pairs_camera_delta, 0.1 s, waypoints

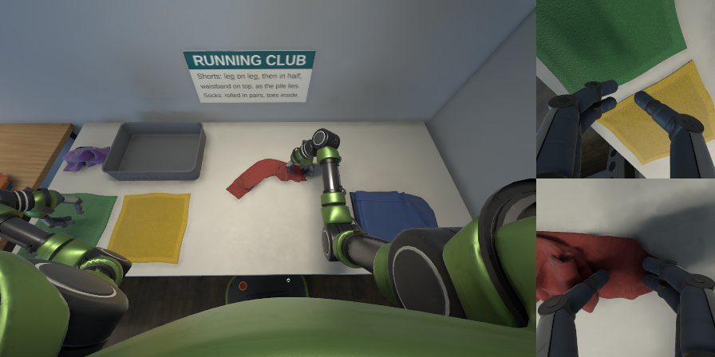R 139 -29 932, 3 49 87, 99 9 -8, 40, tips 0 -28 145, 12 28 147, -12 28 147. L -672 128 718, 0 48 88, 61 -69 38, 20, tips 0 19 145, 12 -18 147, -12 -18 147. Base. Camera 1619, 0 -48 -87

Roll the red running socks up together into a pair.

R: position x=+0 y=+1 z=+2 rotation rx=+0.0 ry=+0.6 rz=-0.3 grip=-1 thumb thumb_x=+0 thumb_y=+1 thumb_z=+0 index index_x=+0 index_y=-2 index_z=+0 middle middle_x=+0 middle_y=-2 middle_z=+0 | L: position x=+0 y=+0 z=+1 rotation rx=+0.4 ry=+0.4 rz=+0.3 grip=+1 thumb thumb_x=+0 thumb_y=+0 thumb_z=+0 index index_x=+0 index_y=+1 index_z=+0 middle middle_x=+0 middle_y=+0 middle_z=+0 | base forward=+0 left=+0 turn_left=+0.0
